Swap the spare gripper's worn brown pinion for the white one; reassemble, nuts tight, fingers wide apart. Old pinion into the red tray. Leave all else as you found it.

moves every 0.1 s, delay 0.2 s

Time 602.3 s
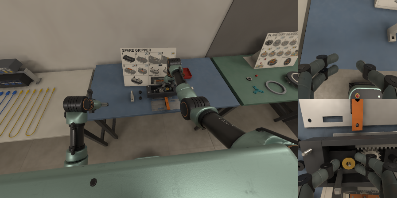C557 R539668385500600500401500488026t500478645i512521646m488521646e550603306 L426648334495588548599500510031t500524645i512476646m488476646e431632235

R501499499500501500500t500504500i500496500m500495500
Rt500503500i500496500m500497500
Rt500502499i500499499
R500497499t500503499i500498499m500498499
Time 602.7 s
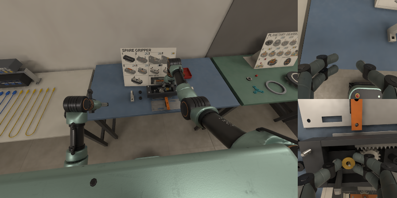C557 R539668385500600500401500489018t500482645i512517646m488517647e550603306 L426648334495588548599500510031t500524645i512476646m488476646e431632235

R500494499
Rt500505499i500497500m500496499
hold
Rt500504499
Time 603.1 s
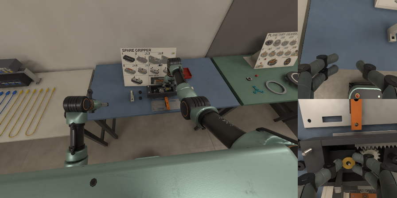C557 R539667385500600500401500489016t500483645i512517646m488516646e550603306 L426648334495588548599500510031t500524645i512476646m488476646e431632235

Ri500496499
R500498499
R501495499
R501492499
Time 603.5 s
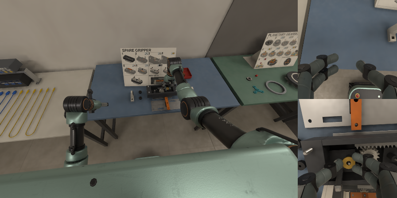C557 R538667385500600500401500489015t500484645i512516647m488515647e550603306 L426648334495588548599500510031t500524645i512476646m488476646e431632235

R501491498
R499492498
R494493498
R489493498
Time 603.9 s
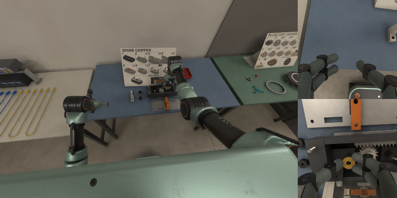C557 R539664385500600500401500489015t500484645i512516646m488515647e550603306 L426648334495588548599500510031t500524645i512476646m488476646e431632235

R481496496
R476498496
R480502496
R487504497501500500500
